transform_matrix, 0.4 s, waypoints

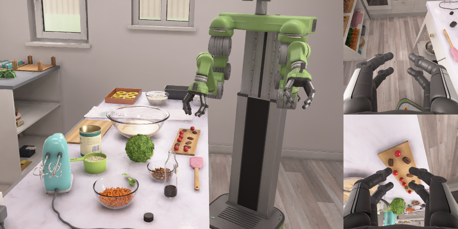R 480 -95 1014, 37 4 -93, -11 99 0, 34, tips 18 -25 146, 18 25 147, -18 25 147, -18 -25 147. L 475 386 1155, 64 30 -71, 43 -90 0, 31, tips 18 24 147, 18 -23 147, -18 -24 147, -18 23 147. Base. Camera 1854 785 1519, -77 -56 -30, -60 80 3
right matrix: -0.923 -0.107 0.369 0.480 -0.099 0.994 0.041 -0.095 -0.372 0.001 -0.928 1.014; gripper: 0.034; thumb: 0.018 -0.025 0.146; index: 0.018 0.025 0.147; middle: -0.018 0.025 0.147; ring: -0.018 -0.025 0.147
left matrix: 0.642 0.427 0.637 0.475 0.301 -0.904 0.303 0.386 0.705 -0.003 -0.709 1.155; gripper: 0.031; thumb: 0.018 0.024 0.147; index: 0.018 -0.023 0.147; middle: -0.018 -0.024 0.147; ring: -0.018 0.023 0.147
base: 0.000 0.000 0.000

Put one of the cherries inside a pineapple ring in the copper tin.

right matrix: -0.924 -0.097 0.370 0.482 -0.090 0.995 0.037 -0.102 -0.371 0.001 -0.928 0.946
left matrix: 0.642 0.427 0.637 0.475 0.300 -0.904 0.304 0.386 0.705 -0.004 -0.709 1.155; ring: -0.018 0.024 0.147
